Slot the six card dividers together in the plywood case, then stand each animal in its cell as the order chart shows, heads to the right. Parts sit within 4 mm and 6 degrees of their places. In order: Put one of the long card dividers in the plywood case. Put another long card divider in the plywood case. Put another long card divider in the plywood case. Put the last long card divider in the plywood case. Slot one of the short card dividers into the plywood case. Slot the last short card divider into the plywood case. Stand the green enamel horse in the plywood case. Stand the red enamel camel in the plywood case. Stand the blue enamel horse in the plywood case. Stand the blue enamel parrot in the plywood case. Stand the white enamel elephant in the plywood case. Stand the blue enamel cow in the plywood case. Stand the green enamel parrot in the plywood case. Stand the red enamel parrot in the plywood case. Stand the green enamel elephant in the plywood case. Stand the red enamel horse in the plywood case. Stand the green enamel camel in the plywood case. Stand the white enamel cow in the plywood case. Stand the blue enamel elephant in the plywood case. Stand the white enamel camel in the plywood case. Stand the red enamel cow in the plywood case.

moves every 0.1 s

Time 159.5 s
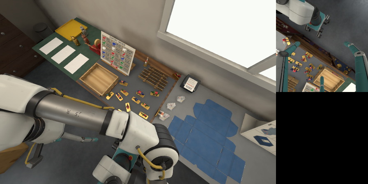C569 R440615254500600500413500549175t500404700i583548700m417548700e521577241 E530569

R499499499
hold
R500500499
Re503500502
hold
Re504496501
R499500500e504495501
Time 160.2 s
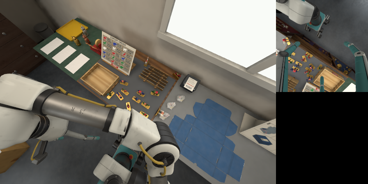C569 R441618256500600500413500549175t500404700i583548700m417548700e523578244 E530569

Re505493501
Re505494501
Re506493500
Re506492500
Re506490499
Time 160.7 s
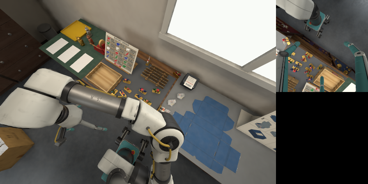C569 R447626265500600500413500549175t500404700i583548700m417548700e530583252 E530569

Re506489499
Re506489499
Re506488499
Re506487498
R499500499e506486498
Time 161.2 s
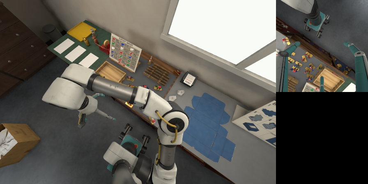C569 R454639278500600500413500549175t500404700i583548700m417548700e539590265 E530569

Re505485497
Re505485497
Re504486497
Re504487498
Re504487498
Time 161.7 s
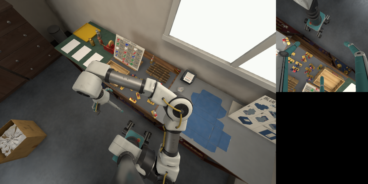C569 R462652292500600500413500549175t500404700i583548700m417548700e548596277 E530569

Re504486498
Re503485497
Re503486497
Re503487498
Re502486498
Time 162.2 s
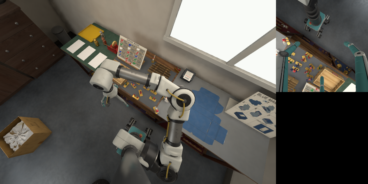C569 R469663304500600500413500549175t500404700i583548700m417548700e555601287 E530569

R499499499e502485498
Re502485498
Re502485498
Re502485499
Re501485499
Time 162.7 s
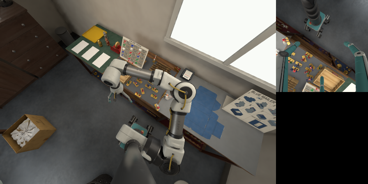C569 R474675314500600500413500549175t500404700i583548700m417548700e562605297 E530569

Re501485499
R499499499e501485499
Re501485499
Re501486500
Re500486500
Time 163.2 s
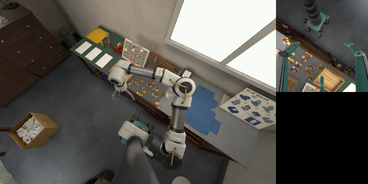C569 R479686322500600500413500549175t500404700i583548700m417548700e566610304 E530569

Re500487501
Re500486501
Re500485501
R499499499e500486501
Re500489501
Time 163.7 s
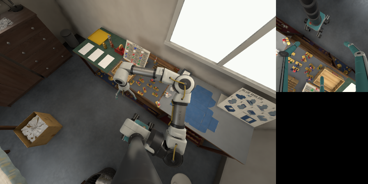C569 R482697327500600500413500549175t500404700i583548700m417548700e568614309 E530569

Re500491501
Re500492501
Re500493501
R499498499e500494501
Re500496501
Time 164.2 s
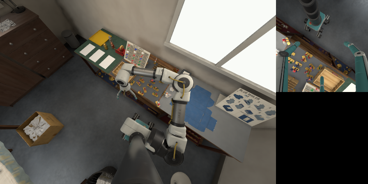C569 R483702329500600500413500549175t500404700i583548700m417548700e569616312 E530569

hold
hold
Re501498500
hold
hold
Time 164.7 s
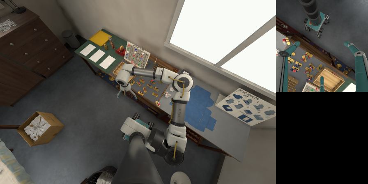C569 R483704330500600500413500549175t500404700i583548700m417548700e569616312 E530569

hold
hold
B500500501
B500501507
B500503519
B501506534
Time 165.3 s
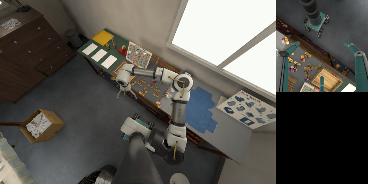C569 R483704330499600500413500549175t500404700i583548700m417548700e569616312 E530569

B501509547
B501511557
B500512565
B501512571
B501512575
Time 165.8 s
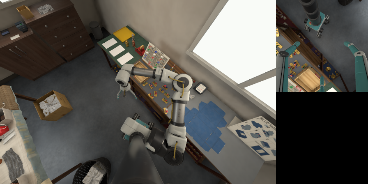C569 R483704330500600500413500549175t500404700i583548700m417548700e571616310 E530569

B501512575
B500512572
B500512566
B501510559
B501508548
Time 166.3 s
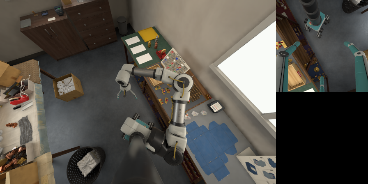C569 R483704329500600500413500549175t500404700i583548700m417548700e571616310 E530569

B500506536
B500504522
B501502510
B502500509
B505500519
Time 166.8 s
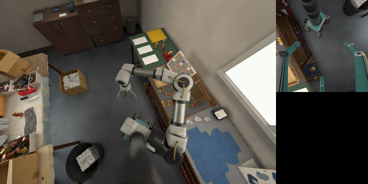C569 R483704330500600500413500549175t500404700i583548700m417548700e570616311 E530569

B508500534
B511500547
B514500558
B516501566
B518501572
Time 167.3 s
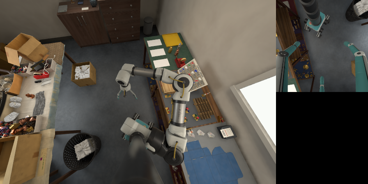C569 R483704330500600500413500549175t500404700i583548700m417548700e570616310 E530569

B518500575
B518500575
B517500573
R499499499 B517500568
B515500561
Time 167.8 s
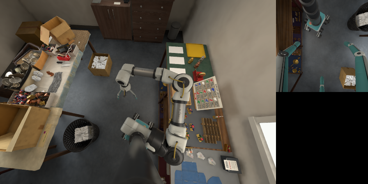C569 R483704330500600500413500549175t500404700i583548700m417548700e570616310 E530569

B512501551
B509501539
B506500526
B503500512
hold
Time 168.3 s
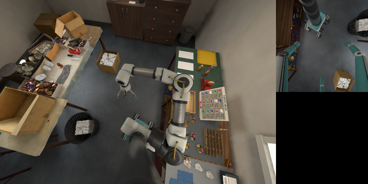C569 R483704329500600500413500549175t500404700i583548700m417548700e569616312 E530569

hold
hold
hold
hold
R515501497500501500500
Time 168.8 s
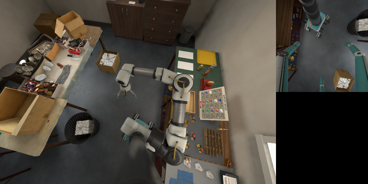C569 R483704330500600500413500549175t500404700i583548700m417548700e569616312 E530569

R532503494500504500500
R555505491500512500500
R569506489500521500500e564494478
R577507488500533500500e567492471
R577507487500542500500e566490465
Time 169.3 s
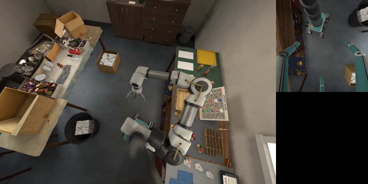C569 R509707326499600500431499572175t500404700i583548700m417548700e590615306 E530569

R571507488499550500500e559490463
R564506489499553499500
R559505490499555499500
R555505491499555499500e539491462
R554505492500555499500e537492461
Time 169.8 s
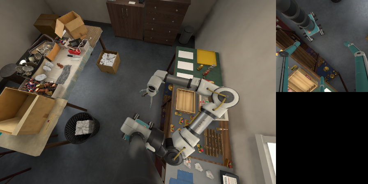C569 R536710322499600500503500600175t500404700i583548700m417548700e612610290 E530569

R554505492500555499500e534492460
R554505492500555499500e534494458
R554505491499556500500e531496457
R554505490499556500500e529497456
R553505489500555500500e527498455
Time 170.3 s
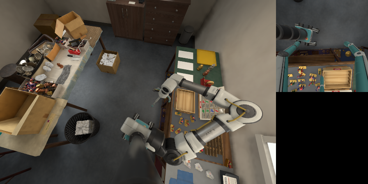C569 R560712319499600500577501564175t500404700i583548700m417548700e626608272 E530569

R553505488500555499500e525499455
R552505485500555499500e527509454
R552505483499555499500e531522453
R551506481499555499500e534531450
R550506479500555499500e532536448
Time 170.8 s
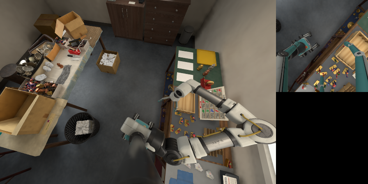C569 R583715313499600500599501487175t500404700i583548700m417548700e639613252 E530569

R549506476500556499500e526532445
R548506473500556499500e522534443
R547506471499555499500e518533442
R545506468499555499500e514534440
R543505466499555499500e509535440
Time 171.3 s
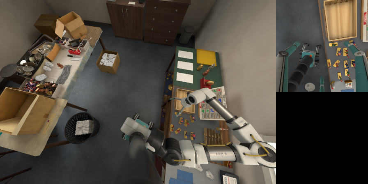C569 R605718301499600500557501418175t500404700i583548700m417548700e648627228 E530569

R541505463499555499500e504533439
R539505462499555499500e500531438
R537506460500555499500e495532437
R535506458500556499500e491537438
R533505456500556499500
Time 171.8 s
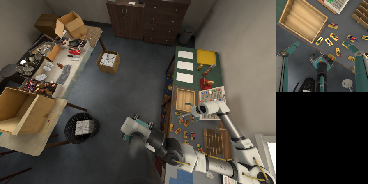C569 R622721284499600501477501403175t500404700i583548700m417548700e648641202 E530569

R531505454499555500500
R529505453499555500500
R527505451499555500500
R525505449499555499500
R524505445499555499500e464539448
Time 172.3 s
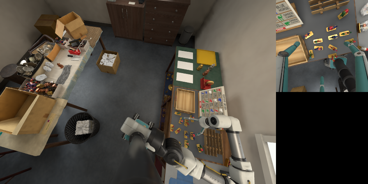C569 R635724264499600501412500452175t500404700i583548700m417548700e638657177 E530569

R525506439499553499500e456543445
R526507433499550500500e450535445
R527507428499542500500e446518445
R526506428499532500500e447499449
R523504437499520499500e454494459
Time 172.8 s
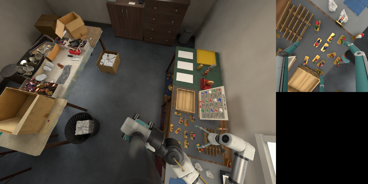C569 R647727235499600501401499515175t500404700i583548700m417548700e617669155 E530569

R518503451499511499500e466497473
R511501471
hold
hold
R499499501
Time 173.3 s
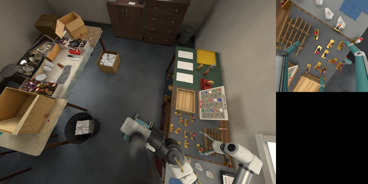C568 R651728225500600500402500521175t500404700i583548700m417548700e608668147 E530569

hold
hold
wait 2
R498498502
hold
hold
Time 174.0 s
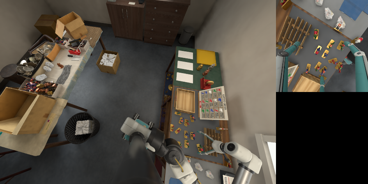C569 R651728225500600500402500521175t500404700i583548700m417548700e609668148 E530569

hold
hold
R510507500t500505500i495497500m505497500
R522517501t500511500i491495500m509495500
R538530501t500512500i490494500m510494500e515499511
R548538501t500511500i490495500m510495500e520499515
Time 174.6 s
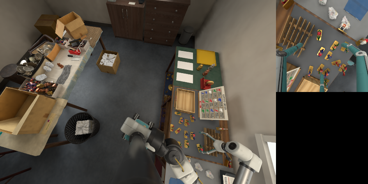C568 R660735225499600500402499521156t500416700i573542700m427542700e612667149 E530569

R554544501t500511500i490495500m510495500e525499520
R555546501t500511500i490495500m509495500
R552548501t500511500i491494500m509494500
R546548501t500511500i491494500m509494500
R533544500t500511500i491494500m510494500e521497521
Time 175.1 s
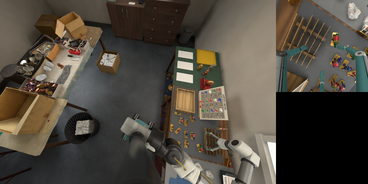C569 R682756226499600500402499521121t500434700i558533700m442533700e623665159 E530569

R519535499t500511500i490494500m510495500
R508521499t500511500i490494500m510494500
Rt500511500i490494500m510494500
Rt500511500i490494500m510494500
R498499500t500512500i490494500m510494500
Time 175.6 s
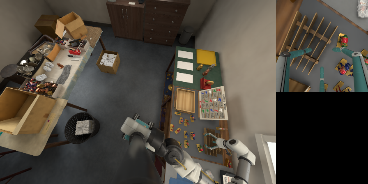C569 R685763226500600500402500521085t500452700i542524700m457524700e626665163 E530569

Rt500512500i490494500m510494500
Rt500512500i489494500m510494500
Rt500512500i489494500m511494500
R498498500t500513500i489494500m511494500
Rt500513500i489494500m511494500
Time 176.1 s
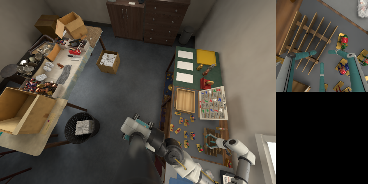C569 R685763226500600500402500521046t500472700i526515700m474515700e626665163 E530569

Rt500513500i489494500m511494500
Rt500512500i489494500m511494500
R498498500t500506500i495497500m505497500
Rt500504500i495497500m505497500
Rt500504499i496497499m504497499
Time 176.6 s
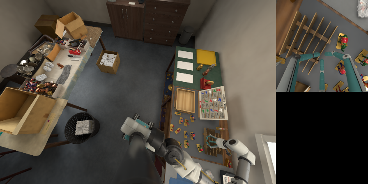C569 R685763226500600500402500521019t500486700i514508700m486508700e626665163 E530569

R498503499t500501500i498499500m502498500
R499512499i499499500m501499500
R500519499e509493509
R500522500e512488512
R499518500
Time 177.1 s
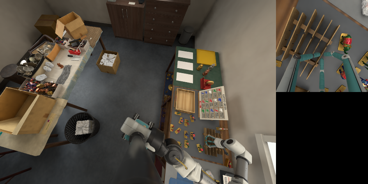C569 R685770225500600500402500521015t500486700i512507700m487507700e628662165 E530569

R498510500
hold
hold
hold
Rt500509499i495498500m505497500
hold
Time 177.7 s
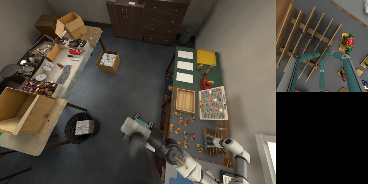C569 R685772225500600500402500521013t500488700i511506700m488506700e629661166 E530569

Rt500508499i496498500m504498500
Rt500507499m504498500
Rt500510497i498497499m505497498
R498499500t500512496i497496499m506496498
Rt500513495i496495498m505495497
Rt500514495i496494498m505494497
Ri495492497m504492497
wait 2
R497491500
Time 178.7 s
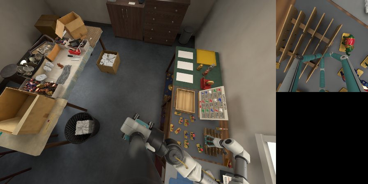C568 R686772225500600500402500521003t500494699i508505700m493505699e629661166 E530569

R497482500
R498471500
R498465500
R498466500t500502499i500498500m499498500
R498471500t500503498i500497500m499497500
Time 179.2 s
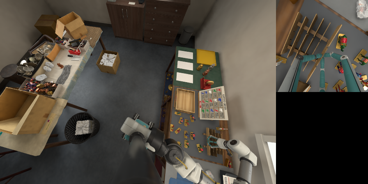C568 R685760225500600500402500521004t500494700i508506700m493506700e627661163 E530569

R498481501t500505497i500496499m498495500
R499490500t500508496i499494498m499494499
Rt500510496i498493498m499493499
Rt500512496i498492498m500492499
hold
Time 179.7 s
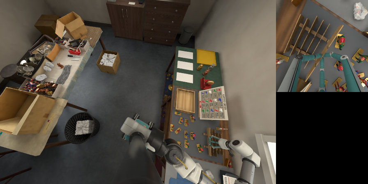C569 R685757225500600500402500521004t500494699i508505699m492505700e626661162 E530569

R498497502e501505502
R494487510e502504503
R490477521
R481476541
R473482558500500501500
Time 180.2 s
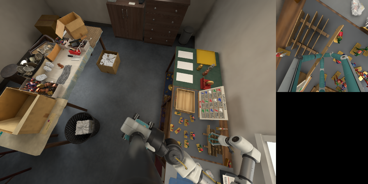C568 R682751235500600500402500521004t500494699i508505699m492505700e627661164 E530569

R468490571
R466496575500499502500
R465498576501499503500
R465499576
R466499576501499503500
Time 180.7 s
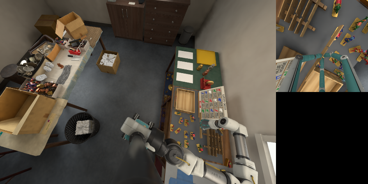C569 R667750267497600500402497520004t500494699i508505699m492505700e640655182 E530569

R466499575501499502500
R466498575502499502500e522488563
R465498575502500502500e518489565
R465498575502500502500e514489569
R466499575501500502500
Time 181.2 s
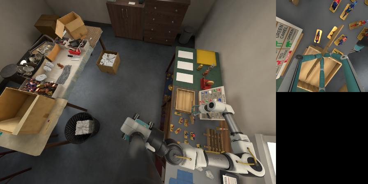C569 R653750299494600501402494519004t500494699i508505699m492505700e649650211 E530569

R466499575501499502500
R466500575501499502500
R466504573502499502500
R468510569
R474519553
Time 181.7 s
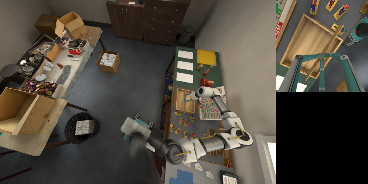C569 R639752330491600502402491518004t500494699i508505699m492505700e649649242 E530569

R483523535501500500500e492512537
R491518516e495508520
hold
hold
hold
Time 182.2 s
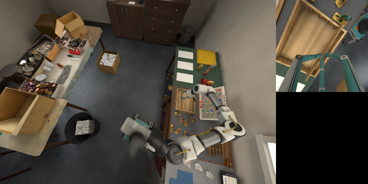C569 R636758336491600502402490518004t500494699i508505699m492505700e647652252 E530569

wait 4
R499498499
hold
hold
R499504500
R499510500
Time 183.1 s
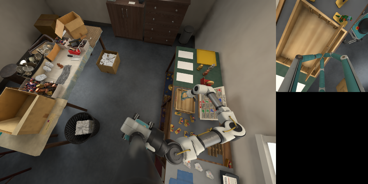C569 R636759336491600503402490518004t500494699i508505699m492505700e647652252 E530569

R499516500501500500500
R498518500
R498518499
R498517500
R499517499
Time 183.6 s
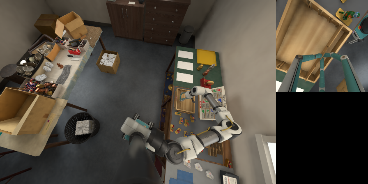C569 R636767337491599503402490518004t500494699i508505699m492505700e647656253 E530569

R499515499
R499509499
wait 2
R499499500
hold
Rt500502500i500499500m501499500
Rt500501500m501500500
